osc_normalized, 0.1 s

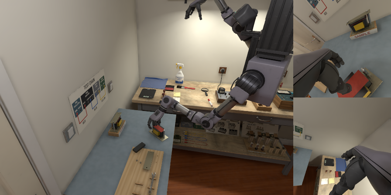R 555 -37 1726, 0 0 -100, 100 0 0, 96, tips 15 -12 123, 26 105 124, 5 106 125, -16 106 122, -40 102 103. L 537 419 1004, -3 1 -100, -35 -94 0, 61, tips 15 -8 125, 24 -84 126, 5 -84 126, -11 -40 66, -27 -38 59. Base. Camera -133 1225 1857, 59 -63 -50, -74 -67 -2

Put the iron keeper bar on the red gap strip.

[0.000, 0.000, 0.000, 0.000, 0.000, 0.000, -1.00, 0.000, 0.000, 0.000, 0.000, 0.000, 0.000, 0.000, 0.000, 0.000, 0.000, 0.000, 0.000, 0.000, 0.000, 0.000, -0.001, 0.067, -0.013, -0.006, -0.005, -0.115, -0.19, 0.000, -0.006, 0.000, 0.003, 0.006, 0.000, 0.000, 0.000, 0.000, 0.000, 0.000, 0.000, 0.000, 0.000, 0.000, 0.000, 0.000, 0.000]
